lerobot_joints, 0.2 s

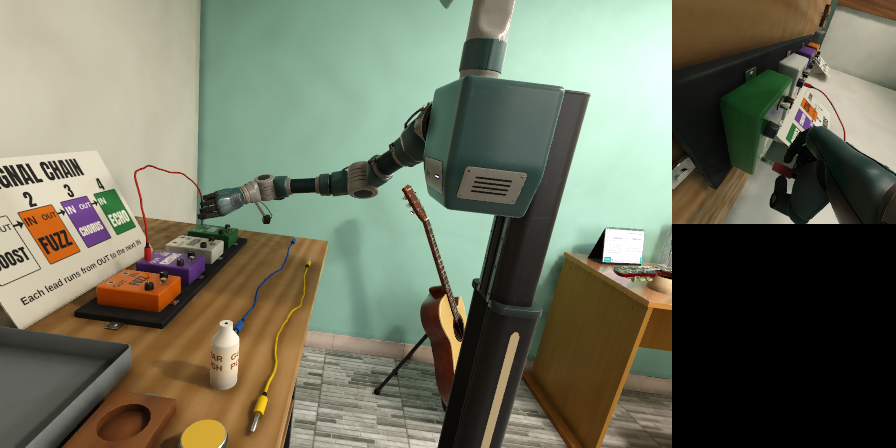R joints 35 49 -34 58 131 -41 -162, 699 -372 90, 93 -6 -37, 5 100 -4, 9, tips 18 30 107, 18 65 108, 7 43 74, -10 40 66, -21 39 59. Torso joints 751. Base. Camera 290 716 399, -1 -97 -26, -99 -2 12
{"j1.pos": 35.0, "j2.pos": 49.0, "j3.pos": -33.9, "j4.pos": 57.7, "j5.pos": 130.7, "j6.pos": -40.6, "j7.pos": -162.3, "grip.pos": 10, "thumb_x.pos": 18.0, "thumb_y.pos": 29.6, "thumb_z.pos": 106.7, "index_x.pos": 17.8, "index_y.pos": 64.8, "index_z.pos": 108.0, "middle_x.pos": 6.6, "middle_y.pos": 43.2, "middle_z.pos": 73.6, "ring_x.pos": -10.2, "ring_y.pos": 40.1, "ring_z.pos": 65.8, "little_x.pos": -21.1, "little_y.pos": 38.7, "little_z.pos": 59.2, "t1.pos": 750.7, "forward.pos": 0.0, "left.pos": 0.0, "turn_left.pos": 0.0}

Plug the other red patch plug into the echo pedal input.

{"j1.pos": 36.4, "j2.pos": 50.8, "j3.pos": -35.2, "j4.pos": 59.9, "j5.pos": 129.7, "j6.pos": -40.1, "j7.pos": -155.6, "grip.pos": 6, "thumb_x.pos": 18.0, "thumb_y.pos": 30.6, "thumb_z.pos": 106.7, "index_x.pos": 17.8, "index_y.pos": 62.8, "index_z.pos": 108.0, "middle_x.pos": 6.6, "middle_y.pos": 43.2, "middle_z.pos": 74.6, "ring_x.pos": -10.3, "ring_y.pos": 40.1, "ring_z.pos": 66.2, "little_x.pos": -20.7, "little_y.pos": 38.7, "little_z.pos": 59.5, "t1.pos": 750.6, "forward.pos": 0.0, "left.pos": 0.0, "turn_left.pos": 0.0}
